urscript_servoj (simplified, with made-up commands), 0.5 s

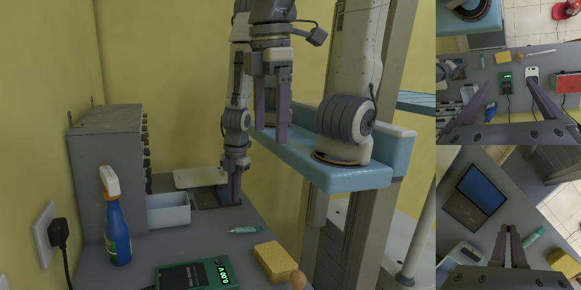R joints -44 34 137 0 9 4, 492 18 59, 0 0 -100, -64 77 0, 8. L joints 20 -9 121 -1 71 -20, 515 278 341, -6 0 -100, 0 100 0, 80. Torso joints 731. Camera 719 700 461, -24 -92 -31, -97 25 1
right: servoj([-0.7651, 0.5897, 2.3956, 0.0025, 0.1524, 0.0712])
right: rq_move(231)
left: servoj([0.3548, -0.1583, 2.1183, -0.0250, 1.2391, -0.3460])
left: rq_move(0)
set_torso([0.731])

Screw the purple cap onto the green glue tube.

right: servoj([-0.6761, 0.3382, 2.3744, -0.0036, 0.4298, -0.4600])
right: rq_move(254)
left: servoj([0.0720, 0.1156, 2.3400, -0.0221, 0.9076, -0.0561])
left: rq_move(38)
